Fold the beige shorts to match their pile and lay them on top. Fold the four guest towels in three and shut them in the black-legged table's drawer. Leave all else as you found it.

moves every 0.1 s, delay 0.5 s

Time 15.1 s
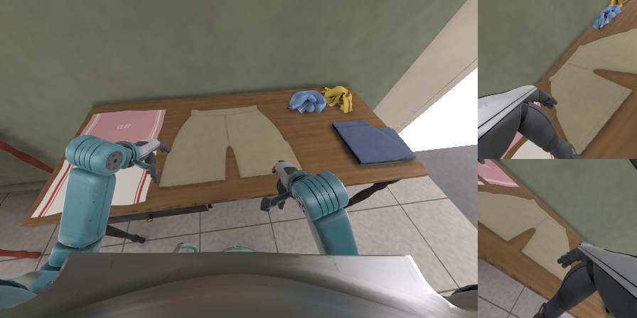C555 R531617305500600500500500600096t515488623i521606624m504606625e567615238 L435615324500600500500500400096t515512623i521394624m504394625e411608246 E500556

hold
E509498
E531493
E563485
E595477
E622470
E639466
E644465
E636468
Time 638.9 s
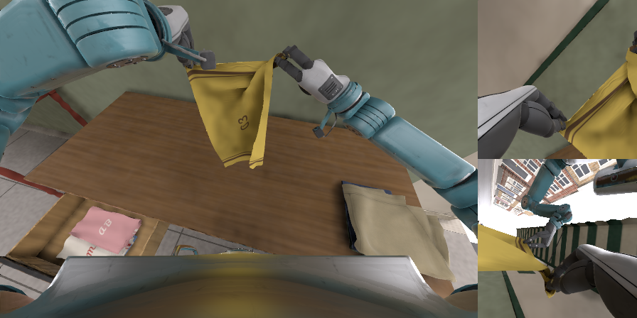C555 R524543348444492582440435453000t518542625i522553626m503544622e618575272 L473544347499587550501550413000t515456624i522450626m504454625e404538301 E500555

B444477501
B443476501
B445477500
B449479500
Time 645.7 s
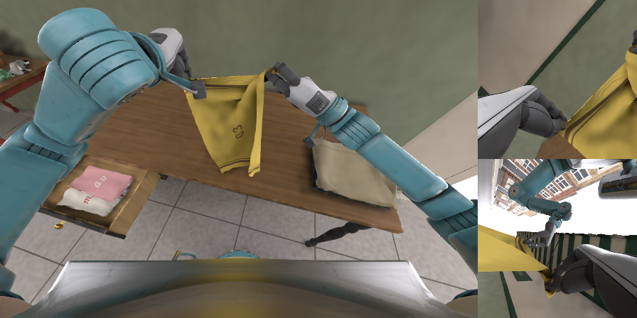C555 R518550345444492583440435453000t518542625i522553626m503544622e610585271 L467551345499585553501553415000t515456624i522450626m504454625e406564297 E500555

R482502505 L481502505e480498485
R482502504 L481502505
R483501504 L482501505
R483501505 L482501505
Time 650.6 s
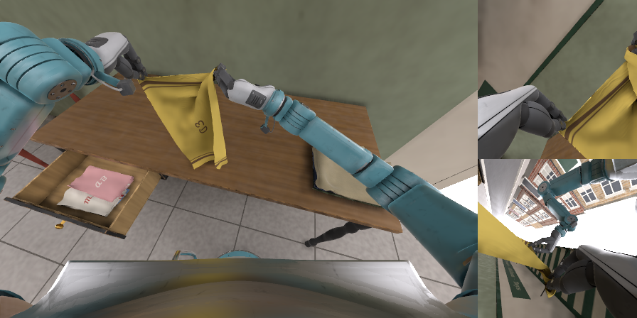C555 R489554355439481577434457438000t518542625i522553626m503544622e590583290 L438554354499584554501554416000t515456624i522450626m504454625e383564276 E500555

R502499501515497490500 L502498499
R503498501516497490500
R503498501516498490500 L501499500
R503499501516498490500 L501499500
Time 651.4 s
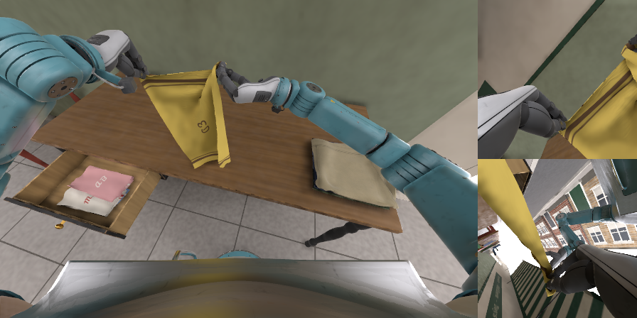C555 R490552354428468562434504425000t518542625i522553627m503544622e594572296 L439553354499584554501554416000t515456624i522450626m504454625e384564278 E500555

R502498501509499494500 L500499500
R502499500508499494500 L500499500501501500500
R502499501508499495500 L501499500
R502499501508499495500 L500499500500500500500
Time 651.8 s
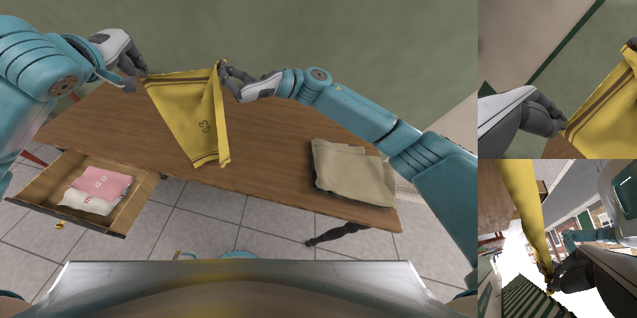C555 R491551355421466551440530426000t517542625i522554627m503544622e594565299 L440553353499584554501554416000t515456624i522450626m504454625e385564279 E500555

R501497501509499495500 L500499500
R502500501509499494500 L500500500
R502498501512498493500 L501499499
R503497502515498491500 L502499499
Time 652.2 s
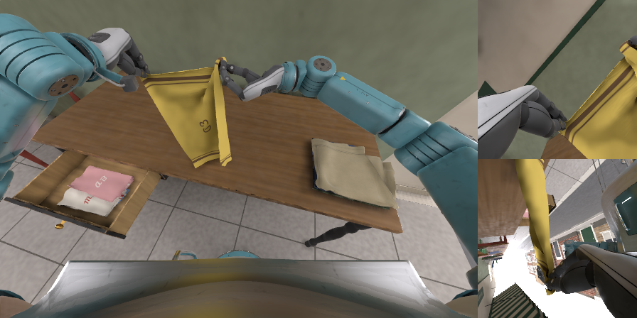C555 R491551355417467544444545430000t517543625i522554627m503544622e595562300 L440552353500584555500555416000t515456624i522450626m504454625e385564279 E500555

R503498502516498489500 L502499500
R503497502517498489500 L501499500
R503497501517498489500 L501498500
R502496501516498490500
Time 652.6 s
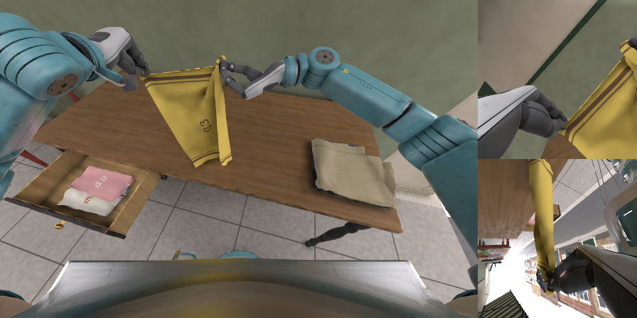C555 R491550355413468538450558436000t518543625i522554627m503544622e595558301 L441552353500584555501555416000t515456624i522450626m504454625e385564279 E500555

R502497501515497490500 L501499500
R502497501515497491500 L501499500
R503498501515498491500 L501499500
R503498500514498492500 L501499500
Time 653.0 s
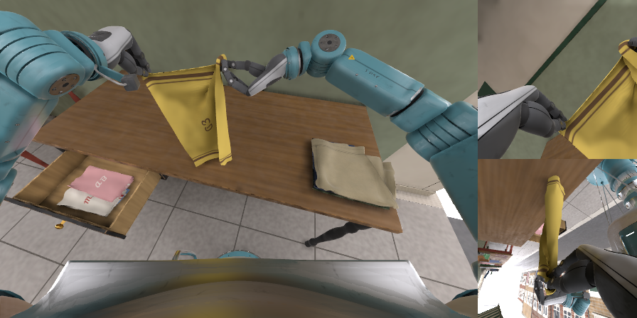C555 R492549355408473527462578451000t518543625i522555627m503544622e595552302 L442552353500584555501555416000t515456624i522450626m504454625e386564280 E500555

R502498500513498492500 L501499499
R502498501512498492500e502485500
R502497500512498492500 L500499500
R502497500511499493500 L501499500
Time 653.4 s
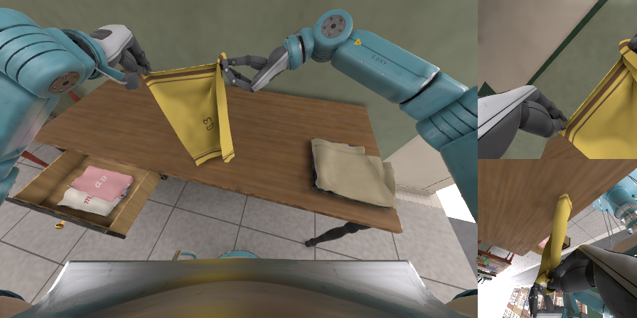C555 R493548355404480518475592469000t518543625i522555627m503544622e595546303 L442551353500584555501555416000t515456624i522450626m504454625e386564281 E500555

R502498500510499494500
R502498500509499495500
R501499500507499495500 L500500500
R501499500506499496500
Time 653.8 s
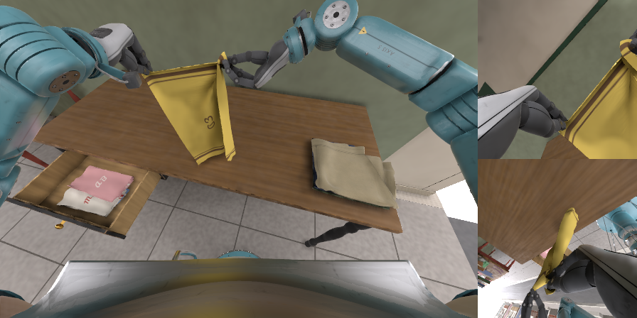C555 R493548355401489512487598486000t518543625i522555627m503544622e595540303 L443550353500584555501555416000t515456624i522450626m504454625e387564281 E500555

R501499500505499497500 L500499500
R501499500505500497500
R501499500503500498500
R501500500502500499500
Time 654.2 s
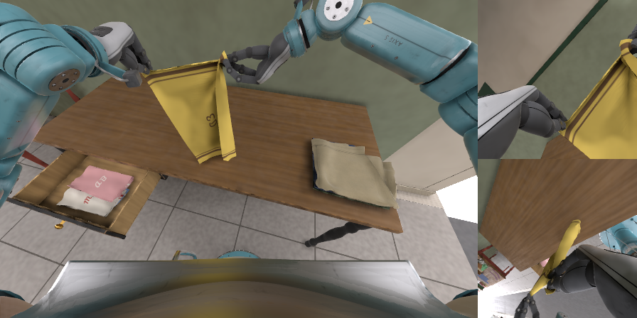C555 R494547355401495509495600501000t518543625i522555627m503544622e596537303 L443550353500584555501555416000t515456624i522450626m504454625e387563282 E500555

hold
hold
hold
hold
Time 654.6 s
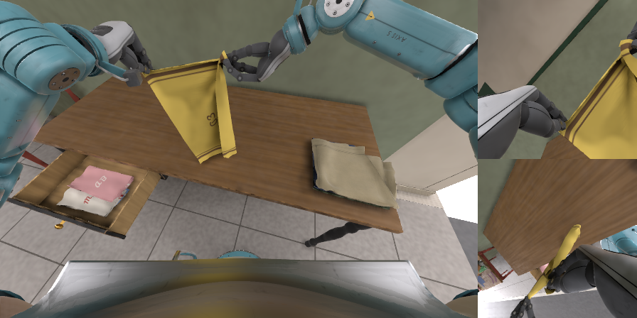C555 R494547355400500508500600508000t518543625i522555627m503544622e596536303 L444550353500584555501555416000t515456624i522450626m504454625e387563282 E500555

hold
hold
hold
hold
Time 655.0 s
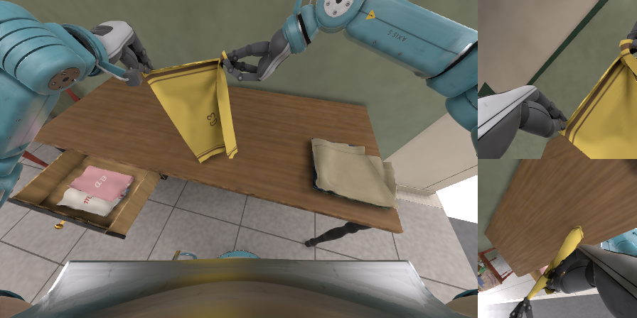C555 R494547355400500508501600509000t518543625i522555627m503544622e596536303 L444550353500584555501555416000t515456624i522450626m504454625e387563282 E500555

hold
hold
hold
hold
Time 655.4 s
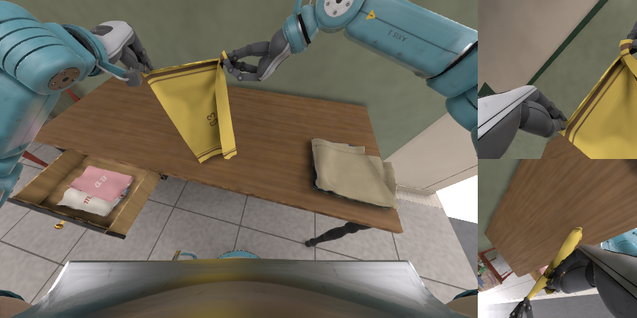C555 R494547355400500508501600509000t518543625i522555627m503544622e596535303 L444550353500584555501555416000t515456624i522450626m504454625e387563282 E500555

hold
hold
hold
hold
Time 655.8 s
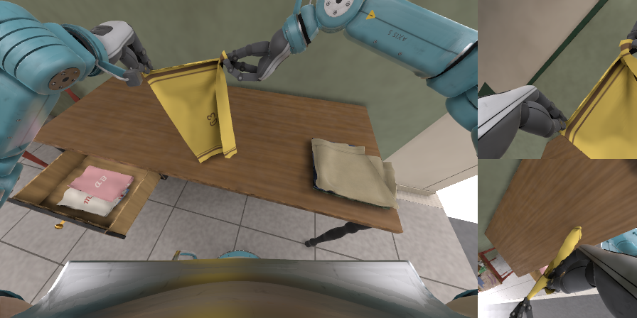C555 R494547355400500508501600509000t518543625i522555627m503544622e596535303 L444550353500584555501555416000t515456624i522450626m504454625e387563282 E500555

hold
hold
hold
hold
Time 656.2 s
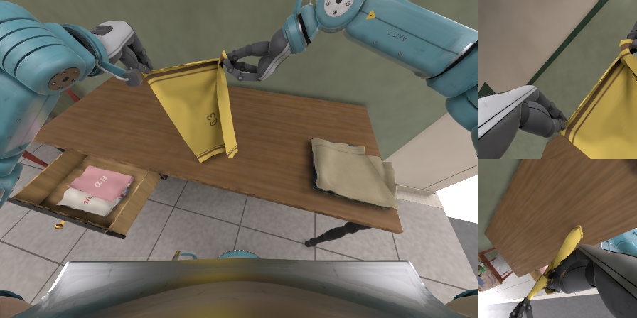C555 R494547355400500508501600509000t518543625i522555627m503544622e596535303 L444550353500584555501555416000t515456624i522450626m504454625e387563282 E500555

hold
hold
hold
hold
